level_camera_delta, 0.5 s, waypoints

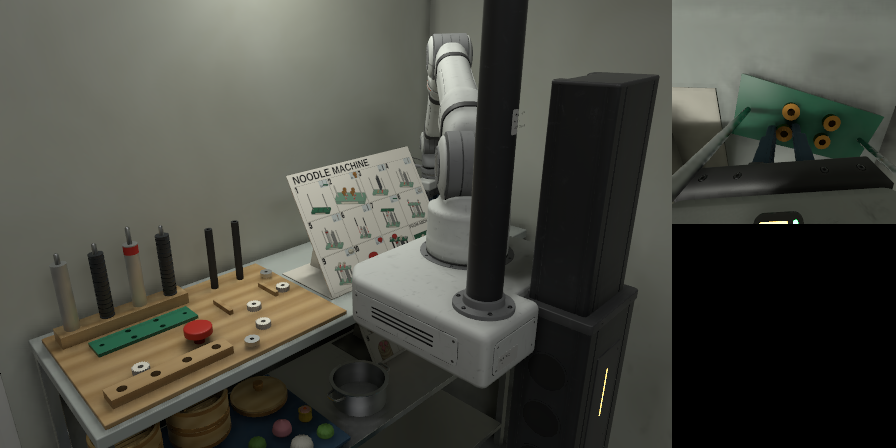R 273 555 1552, 1 100 1, 66 -1 75, 22. Base. Camera 594, -1 35 94, 100 3 0

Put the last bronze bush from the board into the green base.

R495302495500500500499 B500500500
